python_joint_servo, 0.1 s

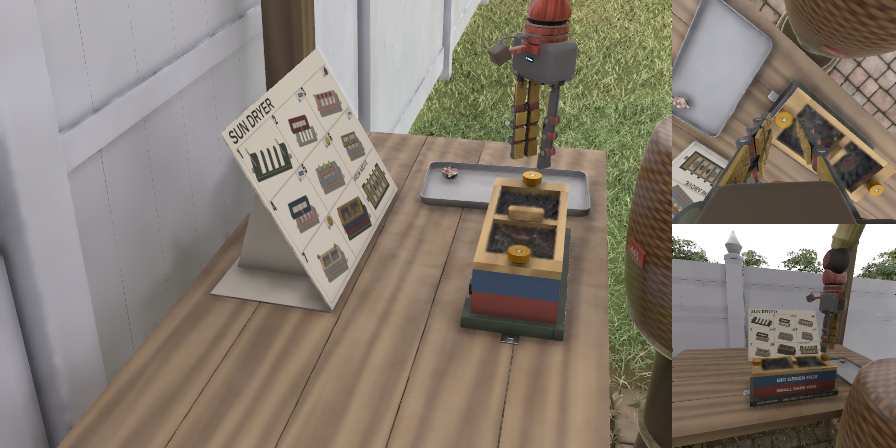R joints 11 -8 34 126 0 28 147, 363 -64 163, 0 0 -100, -38 93 0, 38. Torso joints 290. Camera 737 1114 672, -4 -88 -47, -100 6 -2
arm.servo_j([0.192, -0.146, 0.593, 2.201, -0.003, 0.486, 2.567])
arm.gripper.move(0.038)
torso.move(0.290)

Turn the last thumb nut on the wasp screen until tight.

arm.servo_j([0.197, -0.216, 0.510, 2.208, 0.010, 0.640, 2.551])
arm.gripper.move(0.060)
